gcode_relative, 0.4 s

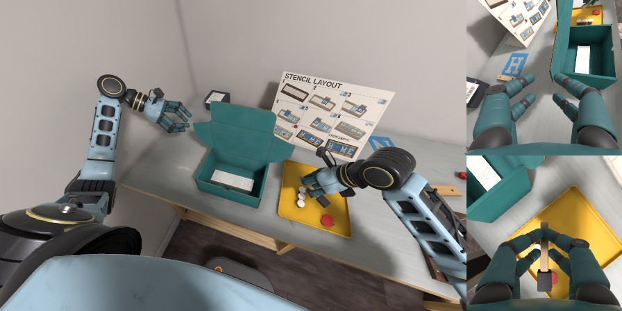R 440 -130 114, 26 33 -91, 78 -62 0, 0, tips 19 -8 130, 19 5 131, -19 14 131, -19 -13 131. L 499 341 199, 35 -72 -61, -94 -27 -22, 27, tips 19 22 131, 19 -22 131, -19 -22 131, -19 22 131. Base. Camera 125 25 567, 59 20 -78, 32 -95 0

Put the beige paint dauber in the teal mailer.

T1 G91 G1 X1.2 Y94.6 Z13.5 A-0.2 B-0.1 C-16.7 S0.0
T2 G91 G1 X0.2 Y0.4 Z-0.3 A0.0 B0.0 C0.0 S27.5
